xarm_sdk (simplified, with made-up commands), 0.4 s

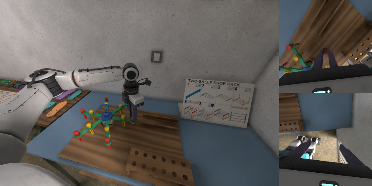R 310 -320 320, 0 0 -100, 0 -100 0, 128. L 455 231 158, 0 0 -100, -51 -86 0, 20. Base. Camera 150 40 551, 75 37 -55, 44 -90 0
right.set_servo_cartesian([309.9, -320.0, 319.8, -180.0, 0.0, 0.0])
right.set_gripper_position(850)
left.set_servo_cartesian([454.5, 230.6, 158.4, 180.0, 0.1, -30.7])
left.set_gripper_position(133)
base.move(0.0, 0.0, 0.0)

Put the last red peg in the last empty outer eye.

right.set_servo_cartesian([309.9, -320.1, 320.0, -180.0, 0.0, 0.0])
left.set_servo_cartesian([454.1, 230.6, 151.0, 179.9, 0.2, -30.7])
left.set_gripper_position(0)
